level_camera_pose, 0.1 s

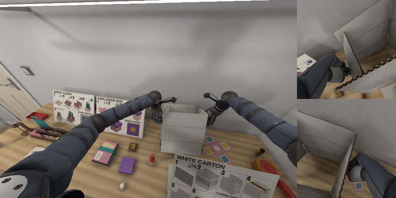R 372 539 411, -35 81 -46, 24 56 80, 0, tips 13 51 121, 21 47 124, 5 51 125, -13 51 121, -28 53 110. L 77 539 422, 10 90 -43, -10 -42 -90, 0, tips 12 -51 121, 21 -44 123, 4 -53 126, -12 -51 122, -28 -53 109. Base. Camera 1565, 0 63 78, 100 0 0
R593635353465581454524556580000t500500500i500500500m500500500r500500500l500500500 L519635356510590457490458410000t500500500i500500500m500500500r500500500l500500500 B500500500

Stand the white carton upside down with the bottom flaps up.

R592637354464583457526553581000t506526484i498483491m500489495r500501500 L520636358510591460488461409000t506475485i499513493m501512494r500499500
